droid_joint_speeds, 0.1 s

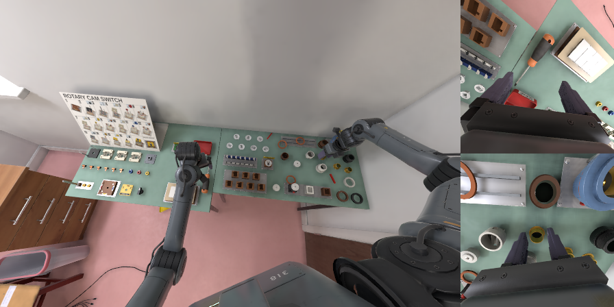R joints 26 75 -56 71 -58 -4 -88, 342 -624 24, 0 0 -100, -20 -98 0, 41. L joints 15 -4 -29 96 11 -111 19, 461 46 126, 0 0 -100, 0 100 0, 94. Torso joints 592. Base. Camera 215 -19 821, 37 -13 -92, -33 -94 0

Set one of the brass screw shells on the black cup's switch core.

[0.01, -0.04, -0.01, -0.08, 0.01, 0.00, -0.04, 0.57, 0.00, 0.00, 0.00, 0.00, 0.00, 0.00, 0.00, 0.00, 0.000, 0.000, 0.000, 0.00]
